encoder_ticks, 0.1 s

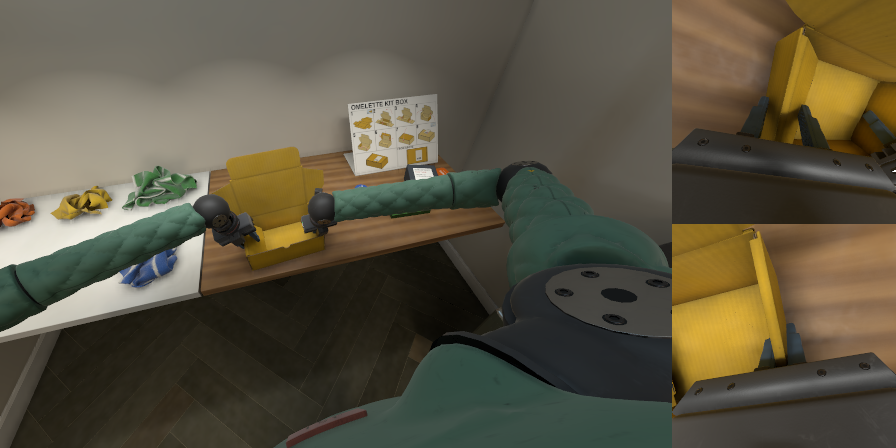R joints 56 56 -83 116 37 -71 76, 713 -278 25, 44 -6 -89, -14 -99 0, 9. L joints 68 30 -90 102 63 -64 70, 744 -50 55, 18 -29 -94, -12 -95 27, 42. Torso joints 858. Camera 134 -41 717, 60 -33 -73, -48 -88 0
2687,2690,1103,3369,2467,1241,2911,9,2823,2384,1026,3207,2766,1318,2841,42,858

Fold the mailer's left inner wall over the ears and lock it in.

2684,2691,1102,3371,2451,1247,2917,0,2830,2363,983,3228,2607,1268,2926,28,857
